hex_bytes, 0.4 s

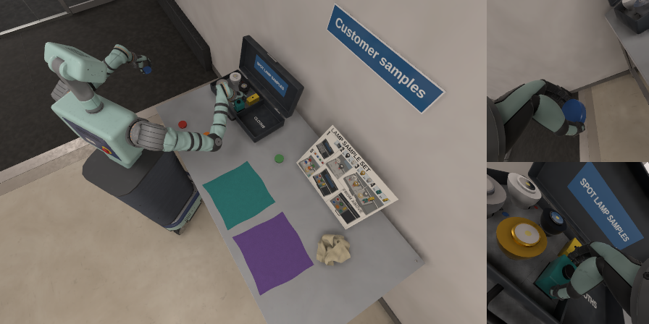R -46 1127 938, 0 100 0, 82 0 57, 50, tips 13 8 104, 18 70 105, 3 71 106. L -597 1035 1126, 0 100 0, -48 0 -88, 44, tips 13 -11 104, 17 -67 105, 3 -69 106. Base. Camera 1207, -1 90 44, 100 2 0

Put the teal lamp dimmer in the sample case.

7F28188258008008008FE800800800800800800800800800800800800800800800A28800800800800800800800800800800800800
